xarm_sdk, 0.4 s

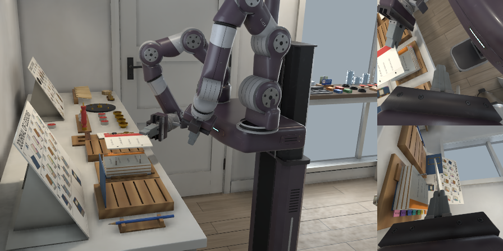R 368 -64 983, 72 69 -4, -1 7 100, 3. L 242 97 1006, 3 -52 -85, -77 54 -36, 0. Base. Camera 645 1284 1426, -30 -91 -28, -95 30 3
right.set_servo_cartesian([368.1, -63.6, 983.1, 92.4, 3.5, 134.0])
right.set_gripper_position(26)
left.set_servo_cartesian([241.9, 96.7, 1006.5, -157.3, -22.7, -134.2])
left.set_gripper_position(0)
base.move(0.0, 0.0, 0.0)

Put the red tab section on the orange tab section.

right.set_servo_cartesian([371.5, -71.9, 954.7, 92.7, 3.6, 133.9])
right.set_gripper_position(0)
left.set_servo_cartesian([241.8, 96.6, 1006.4, -157.2, -22.7, -134.2])
left.set_gripper_position(2)
